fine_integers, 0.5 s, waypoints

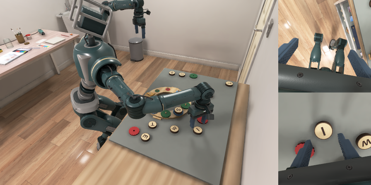R 374 -606 67, 0 2 -100, -100 3 0, 57. L 397 127 294, 0 0 -100, 0 -100 0, 110. Base. Camera -98 -1064 760, 28 74 -62, 91 -40 -7
37353,-60579,6738,-21815,22436,188,5685,39705,12686,29389,31412,17,24,11000,0,0,0

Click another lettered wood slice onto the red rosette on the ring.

37481,-61566,5621,-21816,22492,7,5685,39693,12704,29390,31413,18,18,11000,-9,25,-2
